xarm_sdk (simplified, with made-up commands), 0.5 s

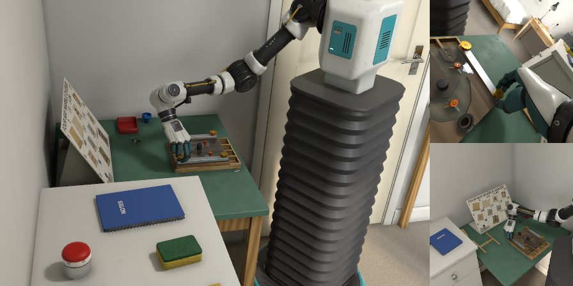R 433 -352 62, 0 -1 -100, 10 99 -1, 21, tips 15 29 124, 24 66 126, 6 65 125, -10 40 66, -21 39 60. Base. Camera 1473 763 978, -64 -59 -49, -70 71 6
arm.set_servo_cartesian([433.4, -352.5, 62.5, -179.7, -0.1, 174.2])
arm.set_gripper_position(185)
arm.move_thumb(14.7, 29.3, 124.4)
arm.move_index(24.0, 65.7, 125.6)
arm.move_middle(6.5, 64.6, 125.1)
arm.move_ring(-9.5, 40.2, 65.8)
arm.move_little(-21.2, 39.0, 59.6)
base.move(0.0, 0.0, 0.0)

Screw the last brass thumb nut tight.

arm.set_servo_cartesian([431.0, -352.1, 63.1, -180.0, -0.1, 115.8])
arm.set_gripper_position(14)
arm.move_thumb(17.9, 55.3, 115.2)
arm.move_index(22.0, 49.9, 120.2)
arm.move_middle(5.8, 52.4, 120.2)
arm.move_ring(-9.5, 40.2, 60.5)
arm.move_little(-20.1, 40.1, 54.3)
base.move(0.0, -0.2, 0.0)
